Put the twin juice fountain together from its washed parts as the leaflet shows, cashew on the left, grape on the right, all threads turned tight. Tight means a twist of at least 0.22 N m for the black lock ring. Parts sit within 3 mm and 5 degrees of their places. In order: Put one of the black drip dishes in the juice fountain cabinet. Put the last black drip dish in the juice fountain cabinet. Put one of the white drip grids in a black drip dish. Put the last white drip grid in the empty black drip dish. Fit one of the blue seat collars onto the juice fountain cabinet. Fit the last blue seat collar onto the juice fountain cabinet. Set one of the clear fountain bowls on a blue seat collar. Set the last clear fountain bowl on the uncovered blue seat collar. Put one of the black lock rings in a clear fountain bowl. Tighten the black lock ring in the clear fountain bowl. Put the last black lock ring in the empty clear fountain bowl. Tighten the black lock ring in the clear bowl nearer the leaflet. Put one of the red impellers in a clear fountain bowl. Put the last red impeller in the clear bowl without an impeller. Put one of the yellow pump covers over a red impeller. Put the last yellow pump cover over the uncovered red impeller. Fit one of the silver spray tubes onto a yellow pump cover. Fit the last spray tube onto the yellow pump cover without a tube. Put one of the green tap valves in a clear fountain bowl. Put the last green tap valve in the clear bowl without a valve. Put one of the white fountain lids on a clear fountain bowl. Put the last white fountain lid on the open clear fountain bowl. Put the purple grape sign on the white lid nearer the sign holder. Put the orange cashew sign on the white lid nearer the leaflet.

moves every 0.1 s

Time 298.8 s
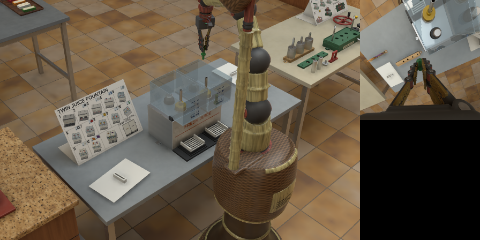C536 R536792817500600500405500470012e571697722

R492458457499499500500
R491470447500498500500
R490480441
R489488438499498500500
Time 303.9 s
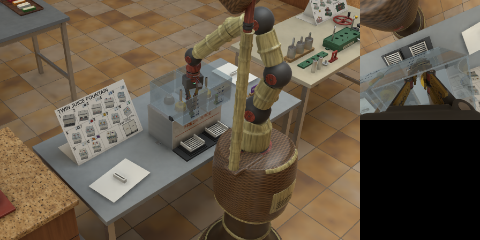C536 R520827727500600499408500461012e582689679

R501504500
R502504500
R502504500
R501504500
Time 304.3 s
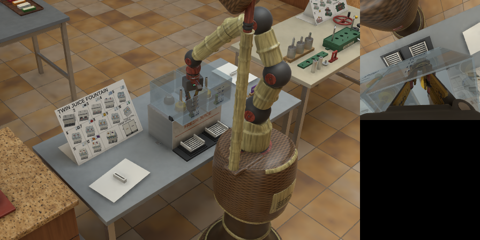C536 R520829727500600499408500460012e581690680

R501503500
R501503500
R501502499
R501498500
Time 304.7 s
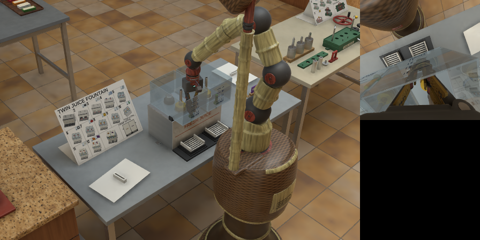C536 R519831727500600499408500460012e580690681

hold
hold
R502499500
hold
hold
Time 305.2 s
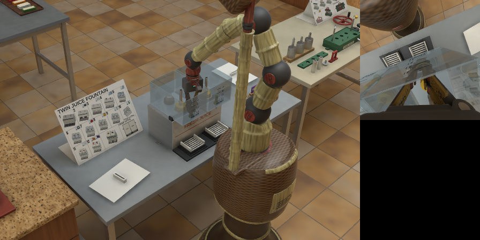C536 R520831727500600499408500461012e580690681

R501498499500500500510
R501499499500500500508
hold
hold
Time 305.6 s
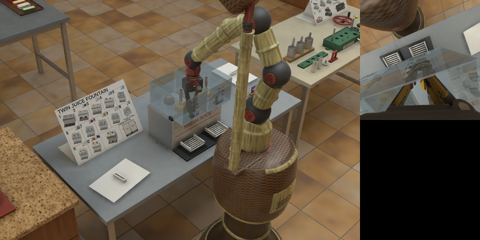C536 R519831727500600499408500461012e580690681

hold
hold
hold
hold
R502488500
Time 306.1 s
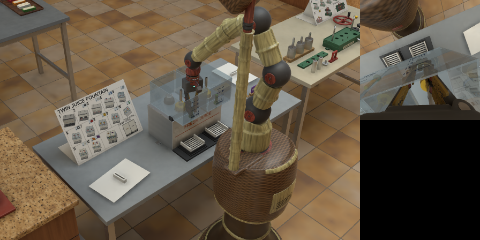C536 R519831727500600499408500461020e580690681

R501476500
R501461500
R502450500
R502441500
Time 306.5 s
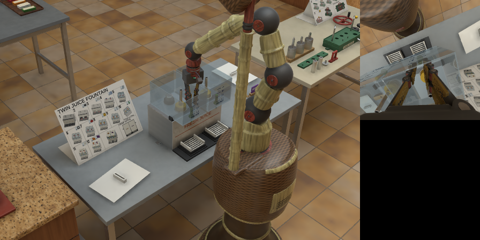C536 R520816727500600500408500460020e588687675

R499440498
R488449491500498500500
R475462481499496500518
R463484472499494499500
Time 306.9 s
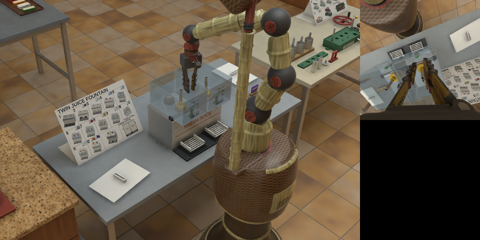C536 R514795722499600500409499458020e596686670

R456505467499492499500
R454520465499492500500
R456525465499492501500
R458528465499493502500
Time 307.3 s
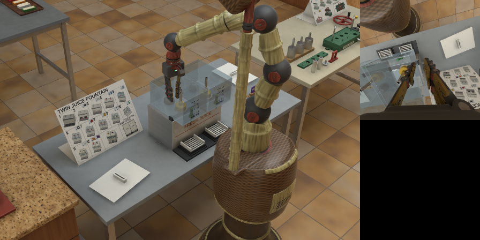C536 R495801708501600500415501448030e583686676

R460532467499493502500
R461535469499493502500
R462537469499493501500
R463538470499493501500
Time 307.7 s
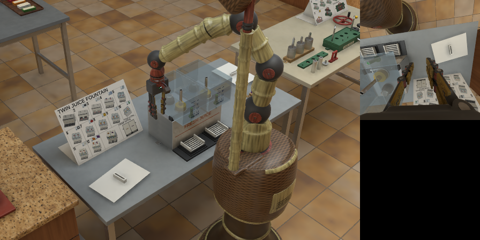C536 R478816695501600500421501439038e564690679

R462539470499494502500
R463539470499494502500
R463539470500493502500
R463539470500493502500
